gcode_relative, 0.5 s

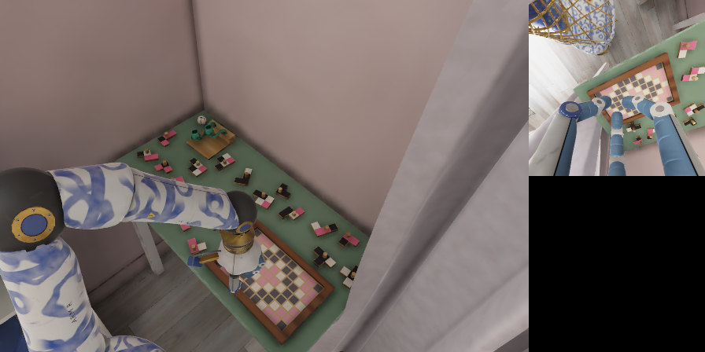R 260 -272 971, 0 -1 -100, 87 -50 1, 18, tips 0 -17 147, 14 9 146, -15 9 146. Base. Camera -118 -187 1784, 60 -21 -77, -29 -96 3

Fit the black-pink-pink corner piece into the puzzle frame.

G91 G1 X0.0 Y0.0 Z0.0 A0.0 B0.0 C0.0 S18.3
M100 (base) 98.3 6.3 -7.8
